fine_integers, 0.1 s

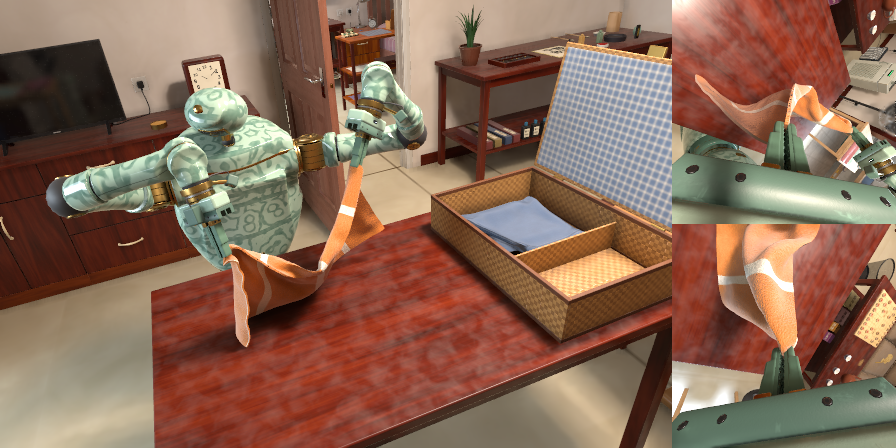R 565 -105 1057, 37 12 -92, 69 62 36, 3. L 443 266 1124, 28 -47 -84, 43 -72 55, 3. Base. Camera 1452 -129 1596, -82 26 -51, 36 93 -10
56534,-10492,105731,11868,25599,3830,347,44297,26583,112365,24832,6878,2081,340,0,0,0

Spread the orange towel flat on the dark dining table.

54854,-12713,107074,13127,25283,4195,171,44654,27004,112707,25014,6320,2397,143,-1,-15,-1
